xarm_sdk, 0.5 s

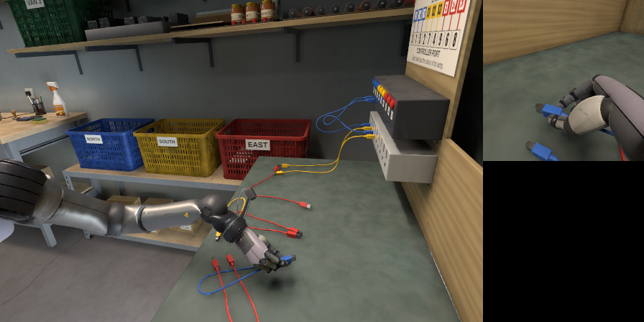R 243 -640 54, 31 -67 -67, -91 -42 0, 2, tips 12 27 104, 13 48 106, 6 37 57, -9 34 51. Base. Camera -259 -699 521, 89 25 -39, 23 -97 -7
arm.set_servo_cartesian([242.7, -639.7, 53.9, 179.9, -47.9, -64.8])
arm.set_gripper_position(24)
arm.move_thumb(12.5, 27.3, 104.5)
arm.move_index(13.4, 47.8, 105.5)
arm.move_middle(5.5, 36.6, 57.2)
arm.move_ring(-8.6, 33.6, 51.4)
base.move(0.0, 0.0, 0.0)

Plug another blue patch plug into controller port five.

arm.set_servo_cartesian([242.6, -639.4, 55.3, 179.8, -47.9, -64.8])
arm.set_gripper_position(0)
arm.move_thumb(13.5, 36.8, 101.5)
arm.move_index(15.4, 37.7, 101.5)
arm.move_middle(5.5, 36.6, 53.6)
arm.move_ring(-8.6, 34.6, 47.8)
